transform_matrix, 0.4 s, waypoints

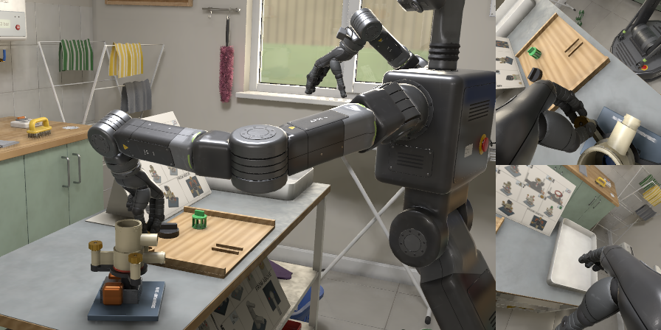R 393 -190 370, 0 0 -100, 100 0 0, 96, tips 15 -12 123, 21 106 124, 4 106 125, -13 107 122, -28 104 102. L 378 533 128, -7 19 -98, -16 97 20, 11, tips 28 -35 123, 24 -62 125, 5 -60 123, -10 -43 56, -22 -42 51. Base. Camera -452 1282 539, 59 -77 -23, -79 -61 4
right matrix: 0.000 1.000 -0.002 0.393 1.000 0.000 -0.001 -0.190 -0.001 -0.002 -1.000 0.370; gripper: 0.096; thumb: 0.015 -0.012 0.123; index: 0.021 0.106 0.124; middle: 0.004 0.106 0.125; ring: -0.013 0.107 0.122; little: -0.028 0.104 0.102
left matrix: -0.985 -0.159 -0.072 0.378 -0.170 0.966 0.195 0.533 0.039 0.204 -0.978 0.128; gripper: 0.011; thumb: 0.028 -0.035 0.123; index: 0.024 -0.062 0.125; middle: 0.005 -0.060 0.123; ring: -0.010 -0.043 0.056; little: -0.022 -0.042 0.051
base: 0.000 0.000 0.000

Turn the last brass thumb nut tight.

left matrix: -0.992 -0.099 -0.074 0.377 -0.112 0.974 0.198 0.533 0.053 0.205 -0.977 0.129; gripper: 0.000; thumb: 0.014 -0.058 0.113; index: 0.022 -0.049 0.120; middle: 0.006 -0.053 0.121; little: -0.021 -0.042 0.051
